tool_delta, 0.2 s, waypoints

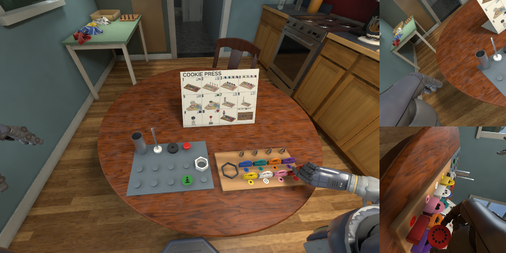R 454 563 295, -10 53 84, -99 0 -12, 26, tips 16 19 124, 15 75 126, 6 44 64, -10 43 57, -22 41 52. L -391 309 180, 0 100 0, 8 0 -100, 96, tips 15 12 123, 21 -106 124, 4 -106 125, -13 -107 122, -28 -104 102. Base. Camera 1391, 0 73 68, 100 0 0

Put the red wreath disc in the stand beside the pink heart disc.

R500501500500500500485t500508499i500493499m500500500r500500500l500500500 L500500500500500500500 B500500500
